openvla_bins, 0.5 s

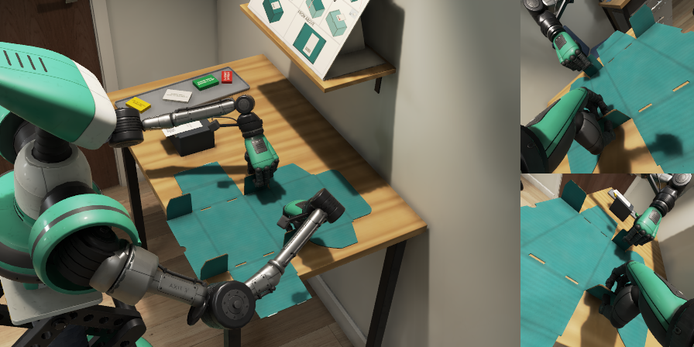R 86 158 1660, -2 74 67, -45 -60 66, 0, tips 18 34 106, 21 48 106, 6 45 68, -10 41 59, -21 40 53. L -10 27 1804, -2 74 67, -45 -60 66, 0, tips 18 -34 107, 21 -48 107, 6 -46 70, -10 -41 60, -21 -40 54. Base. Camera 1255, 2 -75 -66

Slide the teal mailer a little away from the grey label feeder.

132 133 123 128 128 128 1 128 128 128 128 128 128 128 129 127 128 129 127 128 129 127 133 134 121 128 128 128 0 129 127 127 128 128 128 128 127 127 127 127 126 128 127 127 128 128 128
